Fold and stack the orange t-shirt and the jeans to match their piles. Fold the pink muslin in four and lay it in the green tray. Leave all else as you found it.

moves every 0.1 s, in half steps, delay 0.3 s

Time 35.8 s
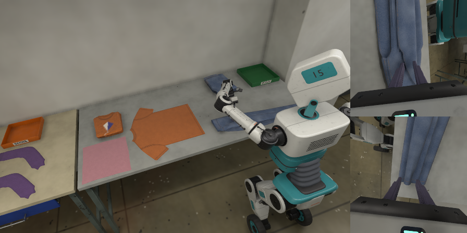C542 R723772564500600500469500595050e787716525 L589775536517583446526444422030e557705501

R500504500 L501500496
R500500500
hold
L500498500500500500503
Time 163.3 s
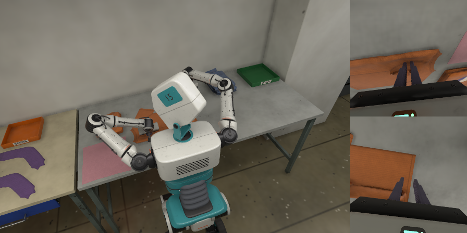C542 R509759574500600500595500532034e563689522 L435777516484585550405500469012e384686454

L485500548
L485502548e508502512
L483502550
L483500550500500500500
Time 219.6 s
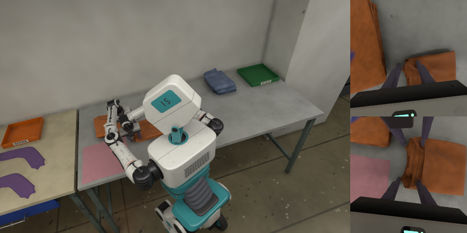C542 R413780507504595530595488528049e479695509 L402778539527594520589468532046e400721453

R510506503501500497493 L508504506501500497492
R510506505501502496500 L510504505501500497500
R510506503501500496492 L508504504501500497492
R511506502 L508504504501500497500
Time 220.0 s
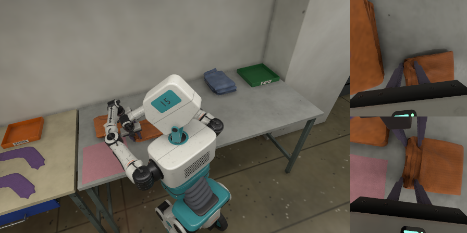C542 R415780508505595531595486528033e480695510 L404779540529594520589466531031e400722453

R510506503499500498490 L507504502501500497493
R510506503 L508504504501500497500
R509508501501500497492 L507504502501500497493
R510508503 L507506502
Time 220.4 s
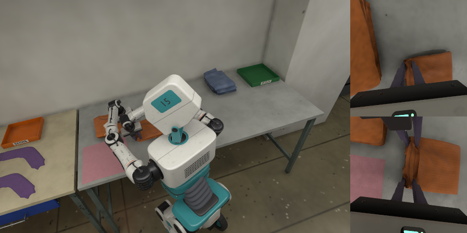C542 R417779508507595532595483528018e480694510 L406779541530593521588464531016e400723453

R507508502499500498495 L503506501499500498495
R504508501499502498495 L501506502499500498495
R502508499
R502508499
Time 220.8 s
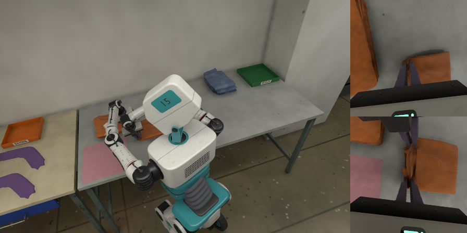C542 R418779509508594533595482527009e481694511 L408779541532592522587462531006e400723453

hold
R502506499
hold
R502508499 L501508502
hold
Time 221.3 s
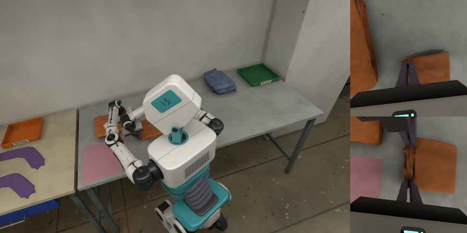C542 R419779509509594533595482526008e481694510 L408779541533592522587462531006e400723453

L498506501
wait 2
R504500499 L500498500
R504490501498498501500 L501490502
R504480501 L503480501499500503500
R506472500499500503500 L504470501499498503500
R506468500499500503500 L505464502
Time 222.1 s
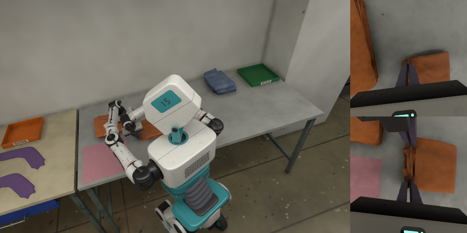C542 R419778509509594532595482527008e481693511 L408778541533592522587462531006e400723453

R505468502499500503500 L503466503
R504474501499500503500 L503476501498500501500
R504482499 L502484499
L502492499
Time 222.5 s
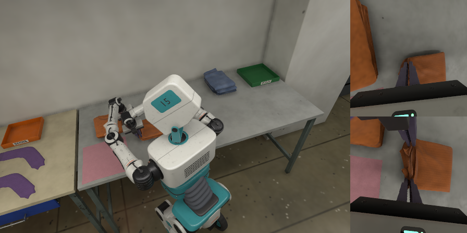C542 R420773509507595532595484527008e484690512 L409773542531593521587463532006e401720454

R500498500
hold
hold
R500502500498500507500 L500504500498498505500
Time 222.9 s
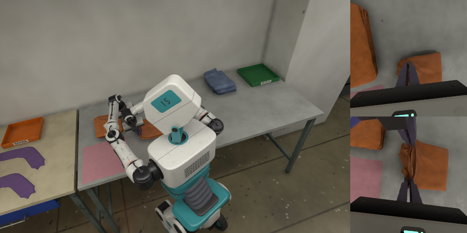C542 R421769509506595531595485528008e486687513 L409769542531593521587464532006e402718455

R500502500494498515500 L499506498496498508500
R500500500493496517500 L500506500495500510500
R500502500493498517500 L500508500495500510500
R500502500493498517500 L499508498495500510500
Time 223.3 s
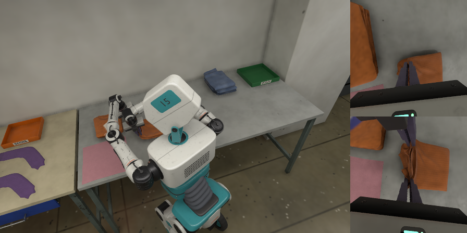C542 R421769509501596529595491528008e488686515 L409770542528594520588467533006e403717455

R500500500495498516500 L497508497495500510517
R499500498497498510500 L495506498496500508500
L490504495496500508531
L487504494496500508500
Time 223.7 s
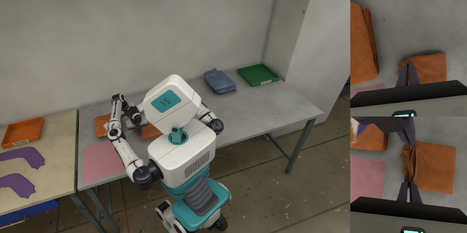C542 R421769509488596525595504530008e495685521 L409771541521596516590475534005e405716457

L487502494498500505540
L487502494498500505522
L485502493496500506516
L487502494496500506500
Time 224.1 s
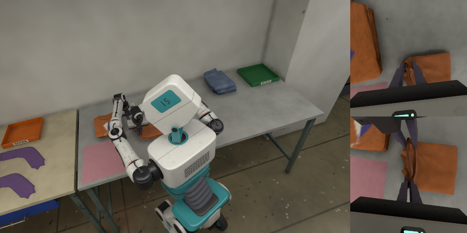C542 R421769509487596524595505531008e496685522 L407772540516598514592480535048e406716457

L490500495498500507500
L492502496499500504500
L497506499
L500514500
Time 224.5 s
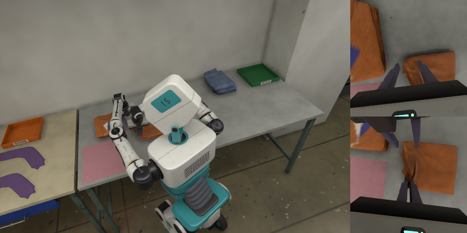C542 R421769509487596524595505531008e496685522 L404772539512599511592484535064e407716458

L500522500
L500524500
L500522500
L500518500
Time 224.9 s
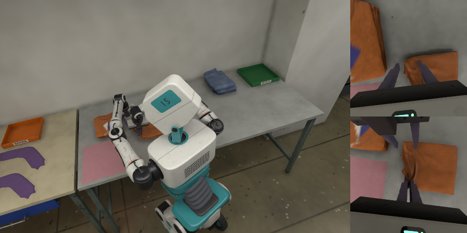C542 R421770509487596524595505531008e496685522 L404774539511599511592486535064e406716457

L500516500
hold
L500502500
hold
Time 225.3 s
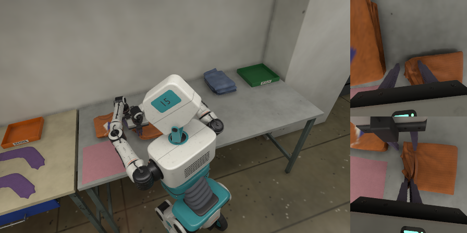C542 R421770509487596524595505531008e496685522 L403779539511599511592486535064e405719457

hold
L500502500
L500504500
hold
L500504500
L503504501500500500492
L505504502499500498500
L510504503499500498484
L512504504501500497500
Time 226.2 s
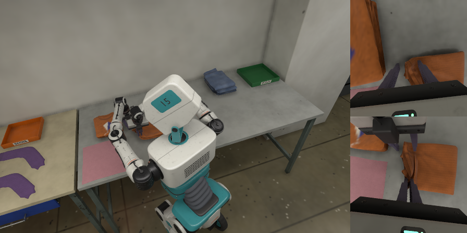C542 R421769509487596525595505531008e496685522 L403780539511599511592486535064e405720457

L510502503501500497492
L510504503501500497500
L510504503501500497492
L510504505
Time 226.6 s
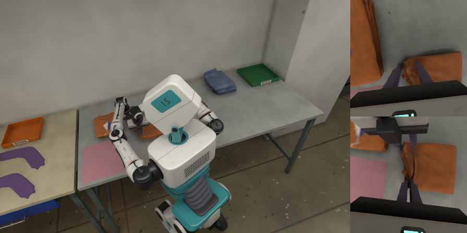C542 R421770509487596525595505531008e496685522 L405780539513599511592484535040e406720457

L508506504499500498492
L510506503499500498500
L510506503499500498490
R500500500 L512504504501500497500
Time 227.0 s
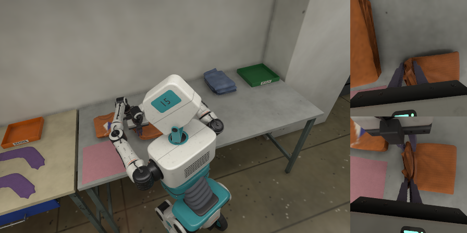C542 R421769509487596525595505531008e496685522 L407780540514598512592482535025e406720458

L508506504501500497493
L505508502
L504508501500500500494
L504508501500500500494
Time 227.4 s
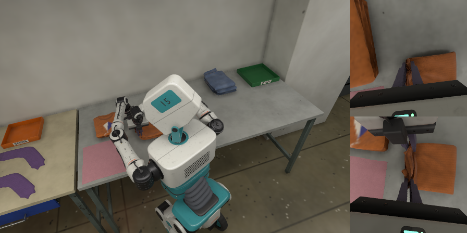C542 R421769509487596525595505531008e496685522 L409779541516598513592480535012e406720458

hold
L500510500498500501500
hold
hold
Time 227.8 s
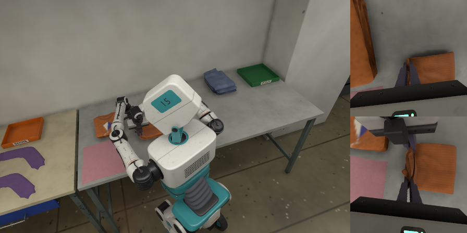C542 R421769509487596525595505531008e496685522 L410779541516598513591480535008e406720458

hold
hold
L500508500
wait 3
R500498500 L500498500
R500494500 L502486499
R503490501500498500500 L502470499500498500500
